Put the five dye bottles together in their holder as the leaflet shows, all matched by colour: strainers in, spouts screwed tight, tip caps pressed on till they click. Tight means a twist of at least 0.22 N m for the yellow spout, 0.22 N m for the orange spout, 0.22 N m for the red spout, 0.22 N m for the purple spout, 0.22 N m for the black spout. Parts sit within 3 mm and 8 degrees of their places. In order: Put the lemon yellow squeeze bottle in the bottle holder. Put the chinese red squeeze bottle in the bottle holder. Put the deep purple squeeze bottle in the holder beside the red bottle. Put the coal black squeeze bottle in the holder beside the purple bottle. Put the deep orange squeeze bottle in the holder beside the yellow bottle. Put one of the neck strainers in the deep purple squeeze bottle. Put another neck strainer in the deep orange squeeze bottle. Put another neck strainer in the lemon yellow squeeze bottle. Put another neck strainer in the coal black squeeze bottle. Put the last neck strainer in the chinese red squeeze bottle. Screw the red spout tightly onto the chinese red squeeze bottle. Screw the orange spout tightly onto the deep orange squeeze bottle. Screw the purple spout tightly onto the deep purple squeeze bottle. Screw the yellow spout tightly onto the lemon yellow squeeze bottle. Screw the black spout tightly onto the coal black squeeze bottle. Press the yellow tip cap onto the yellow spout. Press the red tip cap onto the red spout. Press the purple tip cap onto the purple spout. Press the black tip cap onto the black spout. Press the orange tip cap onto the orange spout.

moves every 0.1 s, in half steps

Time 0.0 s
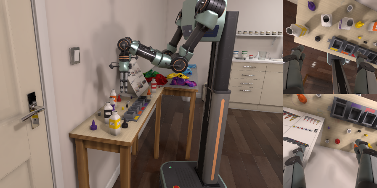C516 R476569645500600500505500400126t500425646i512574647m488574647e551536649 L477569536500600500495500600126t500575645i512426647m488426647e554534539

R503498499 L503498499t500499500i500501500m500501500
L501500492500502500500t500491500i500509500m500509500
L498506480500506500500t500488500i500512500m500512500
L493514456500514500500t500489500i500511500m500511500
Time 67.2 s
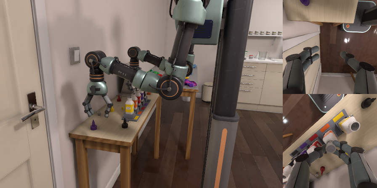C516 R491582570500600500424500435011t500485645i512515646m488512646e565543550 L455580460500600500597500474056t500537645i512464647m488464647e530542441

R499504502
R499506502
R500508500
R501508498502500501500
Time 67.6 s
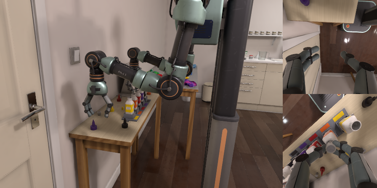C516 R490583570500600500424500435011t500485645i512515646m488512646e565543551 L455580460500600500597500474056t500537645i512464647m488464647e530542441

R503510499
R503510499
R502510501
R502506501
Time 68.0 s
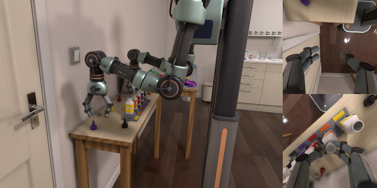C516 R490586570500600500424500435011t500485645i512515646m488511646e566543550 L455580460500600500597500474056t500537645i512464647m488464647e530542441

hold
R503498499i500492497m500495499
hold
hold
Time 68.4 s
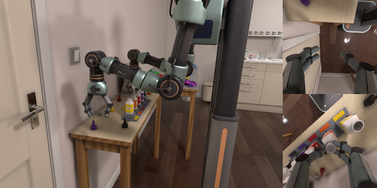C516 R490586570500600500424500435011t500485645i512515646m488512646e566543550 L455580460500600500597500474056t500537645i512464647m488464647e530542441

hold
hold
hold
Rt500505498i500496498m500497499
Rt500501500i500499500m500499500
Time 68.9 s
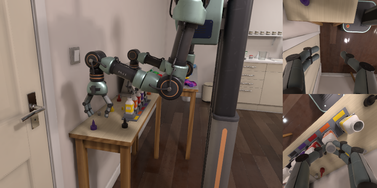C516 R490586570500600500424500435011t500485645i512515646m488512646e566543550 L455580460500600500597500474056t500537645i512464647m488464647e530542441

Rt500498500i500502500m500502500
Rt500497500i500503500m500503500
Rt500496500i500504500m500505500
Rt500492500i500508500m500512500
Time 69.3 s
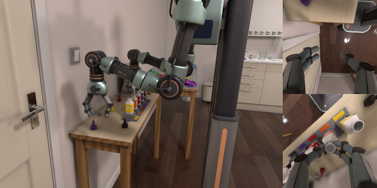C516 R490586570500600500424500435018t500481645i512518646m488514646e566543550 L455580460500600500597500474056t500537645i512464647m488464647e530542441

Rt500492500i500508500m500515500
Ri500506500m500515501
hold
Rm500501500
